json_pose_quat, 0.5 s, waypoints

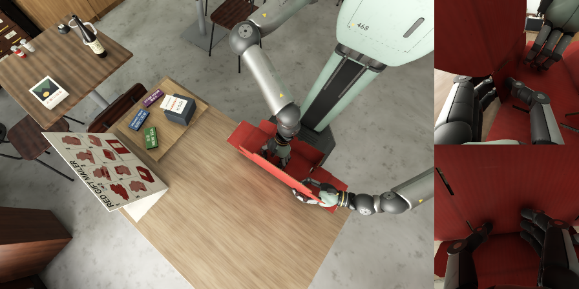R 543 -34 24, 25 10 -96, -6 99 9, 49, tips 0 -34 145, 23 33 146, 0 33 146, -23 33 146. L 583 110 40, 33 -90 -27, -94 -34 -2, 2, tips 0 5 142, 23 -18 145, 0 -14 146, -23 -10 146. Base. Camera 865 -19 894, -24 -28 -93, -64 77 -6
{"right": {"position": [0.543, -0.034, 0.024], "rotation": [0.128, -0.026, 0.990, 0.046], "gripper": 0.049, "thumb": [0.000, -0.034, 0.145], "index": [0.023, 0.033, 0.146], "middle": [0.000, 0.033, 0.146], "ring": [-0.023, 0.033, 0.146]}, "left": {"position": [0.583, 0.110, 0.040], "rotation": [0.340, 0.652, -0.461, 0.497], "gripper": 0.002, "thumb": [0.000, 0.005, 0.142], "index": [0.023, -0.018, 0.145], "middle": [0.000, -0.014, 0.146], "ring": [-0.023, -0.010, 0.146]}, "base": [0.000, 0.000, 0.000]}

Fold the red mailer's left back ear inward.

{"right": {"position": [0.542, -0.035, 0.008], "rotation": [0.126, -0.030, 0.990, 0.054], "gripper": 0.053, "thumb": [0.000, -0.038, 0.147], "index": [0.023, 0.037, 0.148], "ring": [-0.023, 0.033, 0.147]}, "left": {"position": [0.581, 0.107, 0.037], "rotation": [0.341, 0.603, -0.528, 0.491], "gripper": 0.004, "thumb": [0.000, 0.006, 0.142], "index": [0.023, -0.020, 0.145], "middle": [0.000, -0.015, 0.146], "ring": [-0.023, -0.011, 0.146]}}
